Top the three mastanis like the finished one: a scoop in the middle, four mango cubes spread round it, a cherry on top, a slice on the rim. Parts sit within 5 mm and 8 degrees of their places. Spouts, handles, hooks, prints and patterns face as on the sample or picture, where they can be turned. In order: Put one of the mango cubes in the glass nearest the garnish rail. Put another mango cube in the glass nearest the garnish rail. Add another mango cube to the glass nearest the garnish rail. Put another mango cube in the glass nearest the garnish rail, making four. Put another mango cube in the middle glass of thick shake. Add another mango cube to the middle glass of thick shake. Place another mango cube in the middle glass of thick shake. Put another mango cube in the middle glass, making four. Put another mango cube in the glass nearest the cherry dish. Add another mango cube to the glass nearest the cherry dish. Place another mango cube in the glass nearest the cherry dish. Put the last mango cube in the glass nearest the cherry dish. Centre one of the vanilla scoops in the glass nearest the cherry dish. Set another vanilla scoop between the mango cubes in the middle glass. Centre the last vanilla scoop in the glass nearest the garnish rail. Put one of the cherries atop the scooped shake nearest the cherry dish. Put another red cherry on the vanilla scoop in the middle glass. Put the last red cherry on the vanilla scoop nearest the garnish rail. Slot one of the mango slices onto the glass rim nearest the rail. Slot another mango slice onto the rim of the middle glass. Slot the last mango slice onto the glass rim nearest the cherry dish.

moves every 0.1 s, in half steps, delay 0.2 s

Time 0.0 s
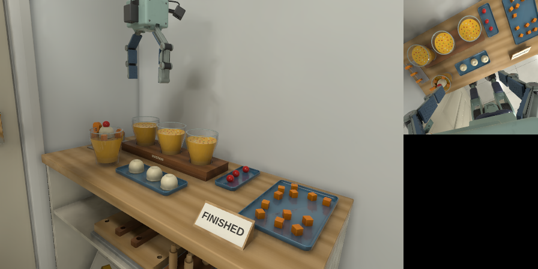C515 R467510413500600500566500425138e413410350

hold
B500497503
B502491512
B504483524
B505476533
B505472537
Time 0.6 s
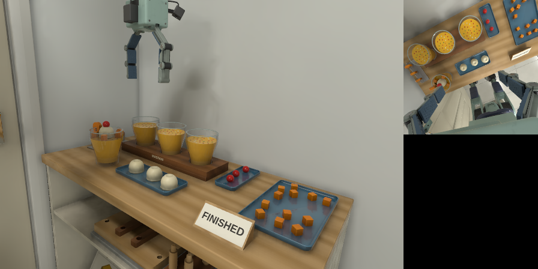C515 R467510413500600500568500427138e414410349

B505471538
B505474534
B504481526
B502490515
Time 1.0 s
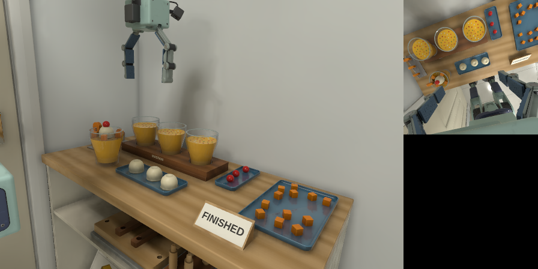C515 R467510413500600500576500435138e422410344

hold
hold
hold
hold
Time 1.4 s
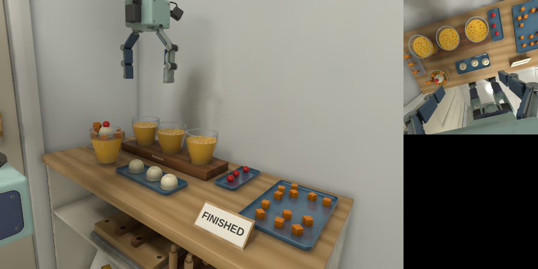C515 R467510413500600500578500438138e425410342

hold
R514510494500498500460
R534520486500498500460
R557536474500496500460
R575546467500494500500
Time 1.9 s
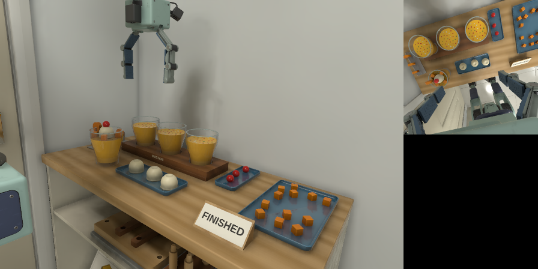C515 R468510413500600500578500438138e426410342

R585554463500494500500
R590556460501494499500
R590556460501494499460
R590556460500494497460
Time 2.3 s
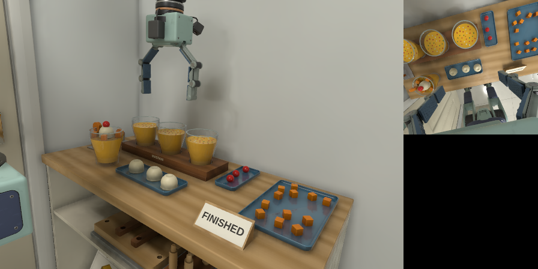C515 R483520406499600500581500441135e431412347

R589554462500494497460
R589554462500494497460
R590556460500494500460
R590556460500494500460
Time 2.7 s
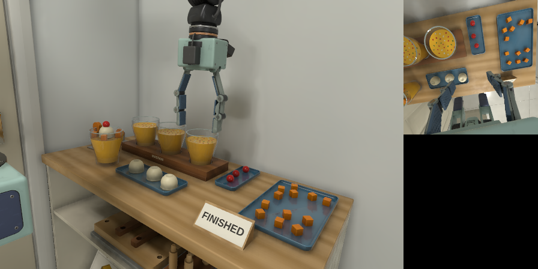C515 R503532397500600500584500445082e441417354

R589554462500494497473
R588554460500492497500
R586554462501494499500
R581550465501494499500
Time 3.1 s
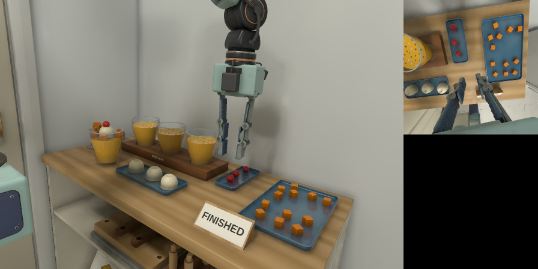C515 R523544389499600500586501449026e457425360

R558536476
R538524484500498497500
R518510493
hold
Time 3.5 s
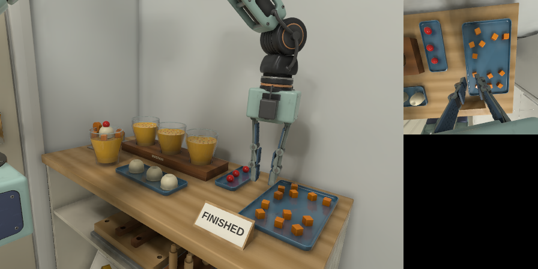C515 R539555381499600500588501453026e471434360

hold
hold
R499514501
R499528504500502500500
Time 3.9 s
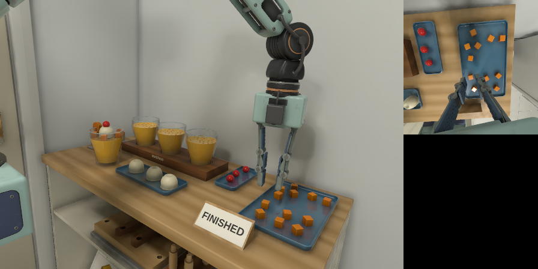C515 R542556380500600500588500453026e473436360

R499536504
R500534503500502500500
R500528500
R500522500
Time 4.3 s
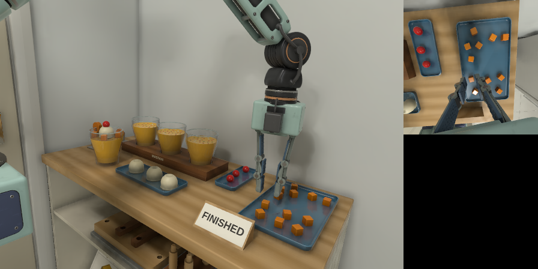C515 R541561381500600500588500453026e474438361

R500514500
hold
hold
R500500500500500500487
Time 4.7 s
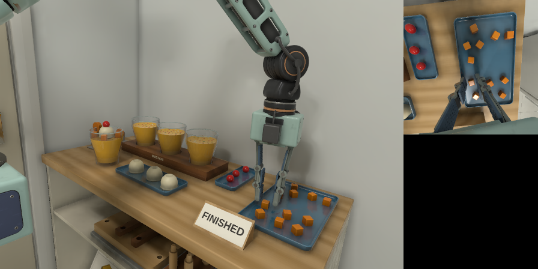C515 R541566381500600500588500452026e476440362

hold
hold
hold
hold
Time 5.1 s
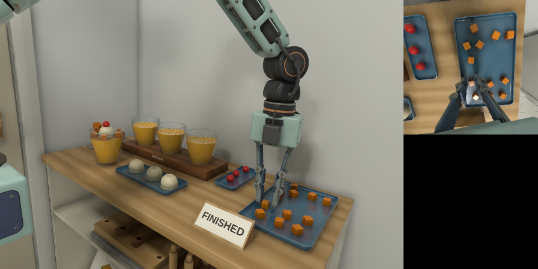C515 R541566381500600500588500452017e476440362

hold
R500482500
R497460503
R486436514500504500500
R470426527500510500500
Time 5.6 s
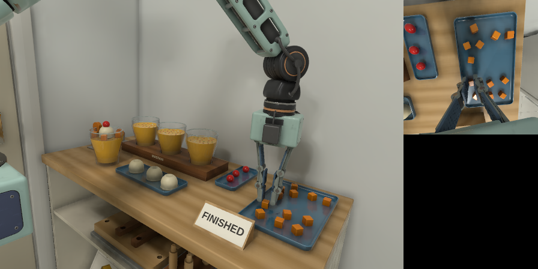C515 R541565381500600500588500452015e476440362

R451430547500516500500
R435442562500520500500e434466521
R427450571499522501500
R427452571499524501500
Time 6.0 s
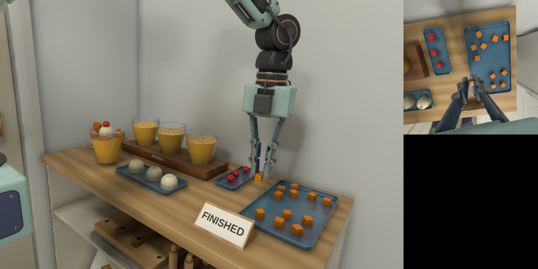C515 R535550387500600500584500446015e466432362

R424454571500524500500
R425458569500522500500
R422466575500524503500
R421476576500524503500
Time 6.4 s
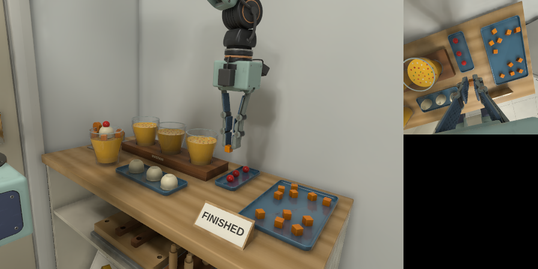C515 R519540402501600500574499432015e452425365

R419488578500524500500
R419496578500524500500
R418500579501524501500
R418500579501522501500
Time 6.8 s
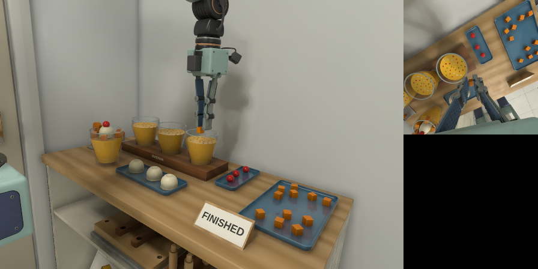C515 R502534419501600500560499420015e442423369

R417500578501522501500
R417500578501524501500
R418500579500524500500
R419500578500524500500
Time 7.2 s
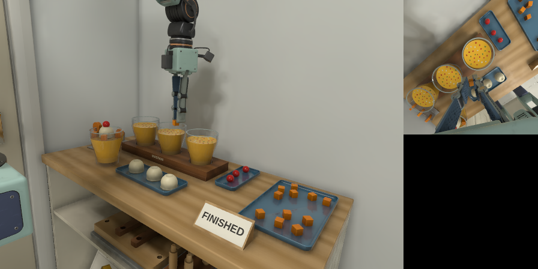C515 R484534436501600500546500411015e434425375

R418502576501524501500
R418500576501522501500
R422500575501522501500e462532541
R427500571501520501500
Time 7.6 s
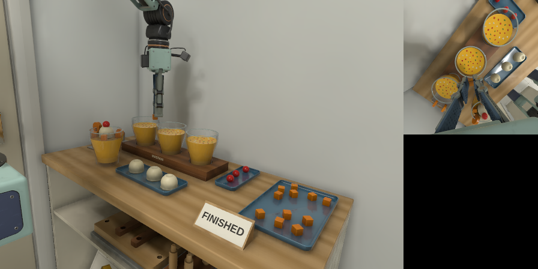C515 R466534453501600500528499404015e427429382

R445500552500516500500
R468500533500510500500
R484500516
hold
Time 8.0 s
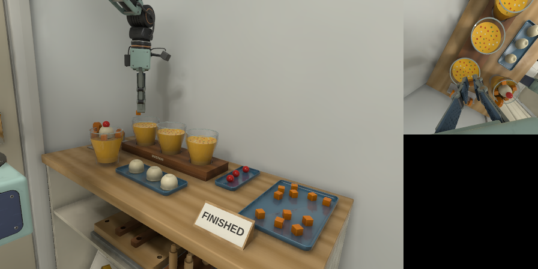C515 R451534468501600499514499401015e419436391

R501500499503500500500
R501500499
hold
R500502500
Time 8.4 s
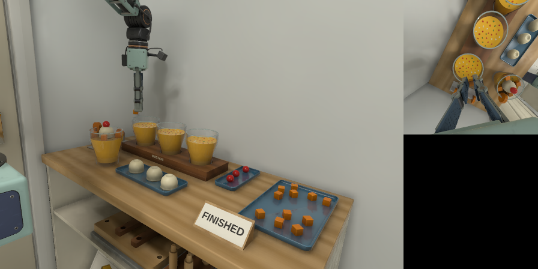C515 R449534470500600500512500401015e419437391

R500514503
R500528503
R500534503499500501500
R501532501
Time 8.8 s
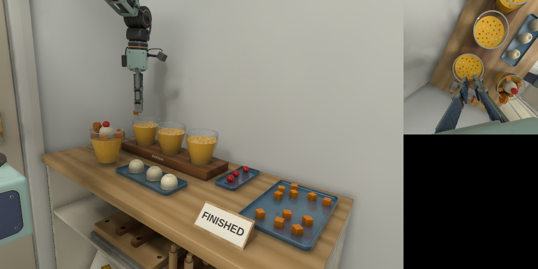C515 R449535470500600500512500401015e419437392

R501526501
R499522499
R499514499
R500506500500500500505
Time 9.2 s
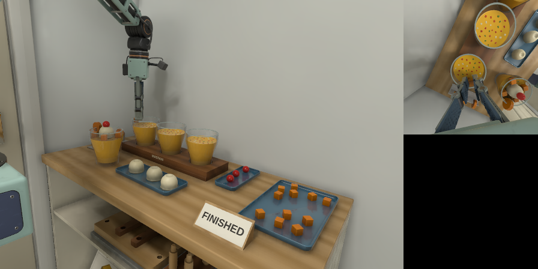C515 R449542470500600500512500401015e419440394

R500502500
hold
hold
hold
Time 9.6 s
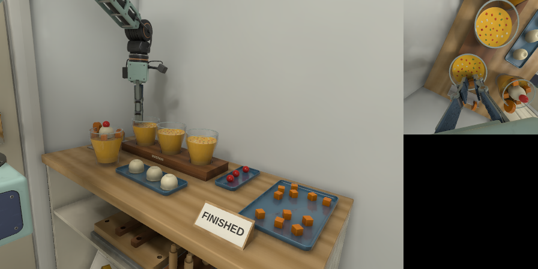C515 R449544470500600500512500401020e419441394

hold
R500482500
R501464499500500500506
R507446496
R517442486500498500500
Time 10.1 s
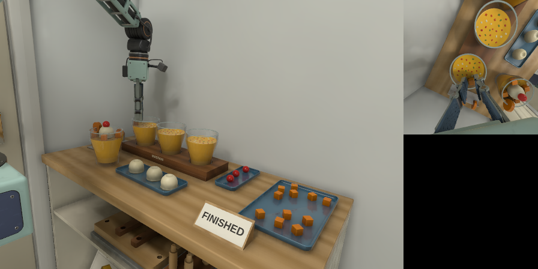C515 R449541470500600500512500401020e419440394

R541462467500494500500
R564488448500490500500
R579502438500488500500
R582504435500486500500
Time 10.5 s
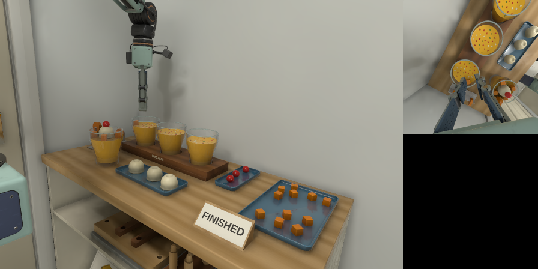C515 R455532465500600500515500401026e421435389

R585506432500486500500
R583506433499488499500
R585506432499488499500
R583506433500486500500
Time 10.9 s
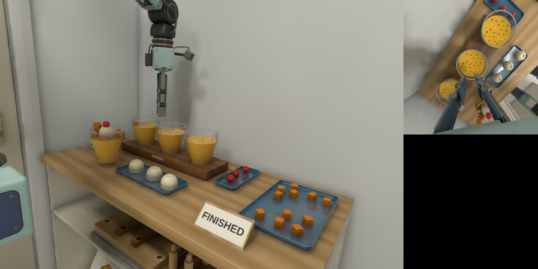C515 R473533450500600500525501403026e429430382

R585506432500486500500
R583506433499488499500
R583504433499488499500
R582504435499488499500e533502487
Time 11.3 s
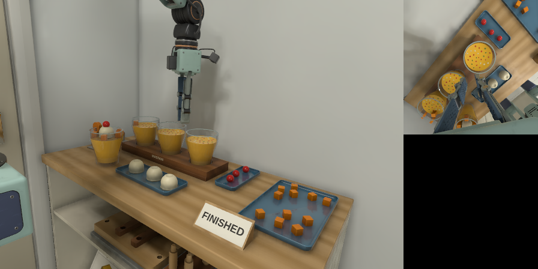C515 R492534435500600501535501406026e437427377

R583506433499488499500e537504489
R583510433500486500500e541508487
R583518433500486500500e547512487
R579526435500488500500e549516490
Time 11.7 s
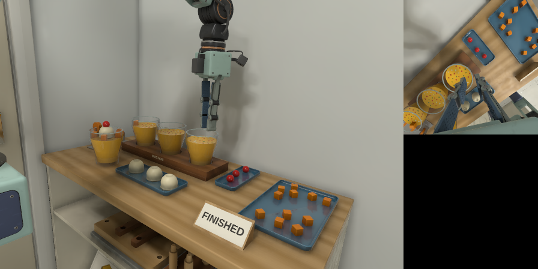C515 R510536421500600500544500410026e445427374

R578536436499488499500
R579542438500486497500
R576546440501486499500
R575548439500488500500
